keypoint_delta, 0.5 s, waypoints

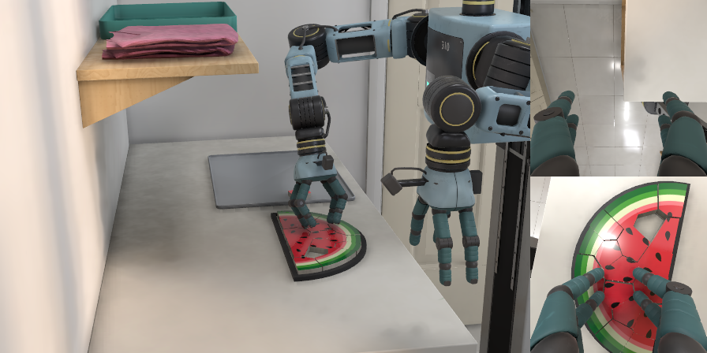R 103 559 1385, 11 94 -32, -95 0 -32, 37, tips 19 -26 131, 19 26 131, -19 29 132, -19 -28 132. L 244 440 945, 0 100 0, -12 0 99, 112, tips 19 66 131, 19 -66 131, -19 -66 131, -19 66 131. Base. Camera 602, -1 32 95, 100 2 0

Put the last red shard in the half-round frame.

R511476532469500475472500516t500501500i500499500m500497500r500503500 L500500500500500500500500500 B500500500
